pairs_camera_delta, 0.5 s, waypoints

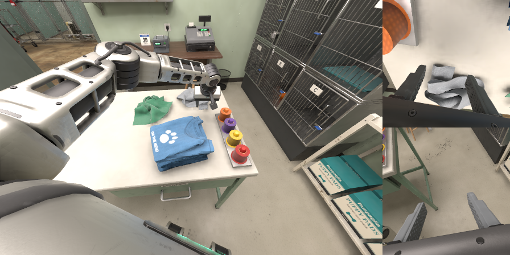R 470 257 225, 1 -8 100, 100 1 -1, 67. L 70 -117 653, 0 33 94, -100 0 0, 66. Base. Head 20 49. Camera 1324, 0 -66 -75

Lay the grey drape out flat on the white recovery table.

R: position x=+0 y=+0 z=+0 rotation rx=+0.0 ry=+0.0 rz=+0.0 | L: position x=+1 y=-6 z=+16 rotation rx=+2.0 ry=-0.3 rz=-0.4 grip=-26 | base forward=+0 left=+0 turn_left=+0.0
